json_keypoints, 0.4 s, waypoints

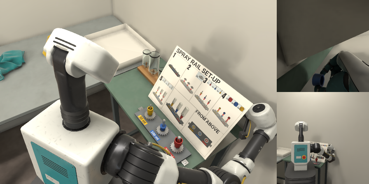R 602 -353 830, 60 5 -80, 7 99 12, 13, tips 15 26 124, 15 64 125, 7 44 64, -10 41 57, -22 42 52. Base. Camera -170 -297 1631, 61 32 -72, 47 -88 0
{"arm": {"points": [530.5, -359.8, 925.7, 601.2, -369.6, 827.8, 603.5, -337.0, 831.8], "thumb": [14.9, 26.1, 124.2], "index": [15.0, 64.4, 125.4], "middle": [6.7, 43.7, 63.6], "ring": [-10.3, 41.3, 57.0], "little": [-21.7, 41.5, 51.7]}, "base": [0.0, 0.0, 0.000]}

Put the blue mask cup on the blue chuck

{"arm": {"points": [510.6, -397.8, 957.6, 575.3, -403.4, 856.3, 577.9, -383.7, 858.8], "thumb": [15.9, 40.4, 120.3], "index": [17.1, 50.7, 121.3], "middle": [6.7, 44.2, 63.2], "ring": [-10.1, 42.2, 56.2], "little": [-21.3, 41.6, 51.5]}, "base": [-0.1, 0.2, 0.000]}
